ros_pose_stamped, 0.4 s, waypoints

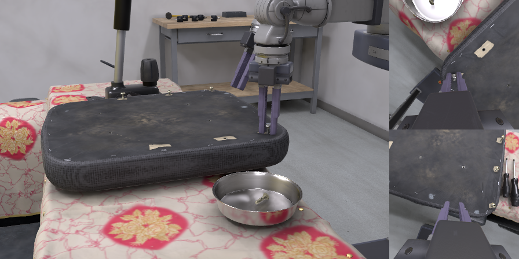R 596 -54 112, 46 10 -88, 21 -98 0, 22. L 638 228 84, 1 0 -100, 79 -61 0, 12. Camera 1019 1029 378, -25 -91 -32, -96 27 -1
right_pose: {position: {x: 0.5963, y: -0.0541, z: 0.1120}, orientation: {x: -0.965, y: -0.102, z: -0.242, w: 0.026}}
right_gripper: {position: 0.0224}
left_pose: {position: {x: 0.6381, y: 0.2280, z: 0.0837}, orientation: {x: 0.896, y: 0.443, z: 0.003, w: 0.000}}
left_gripper: {position: 0.0121}

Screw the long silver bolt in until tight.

right_pose: {position: {x: 0.5960, y: -0.0543, z: 0.1122}, orientation: {x: -0.965, y: -0.102, z: -0.242, w: 0.026}}
left_pose: {position: {x: 0.6377, y: 0.2278, z: 0.0836}, orientation: {x: 1.000, y: -0.003, z: 0.001, w: -0.002}}
left_gripper: {position: 0.0086}
